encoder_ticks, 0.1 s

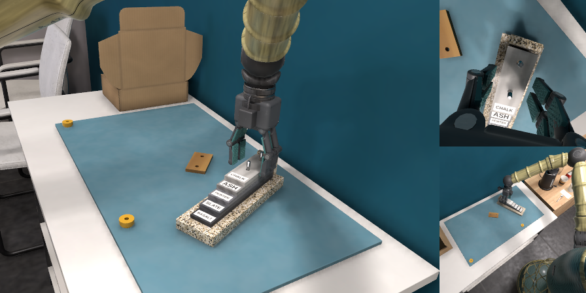R joints 143 53 12 103 -64 -56 -149, 686 -514 96, 1 0 -100, -17 -99 0, 67. Torso joints 599. Base. Camera -57 -766 515, 82 37 -45, 43 -90 5
3673,2652,2190,3220,1316,1406,357,67,599,0,0,2048

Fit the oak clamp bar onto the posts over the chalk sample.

3687,2648,2207,3222,1324,1377,335,67,599,0,0,2048
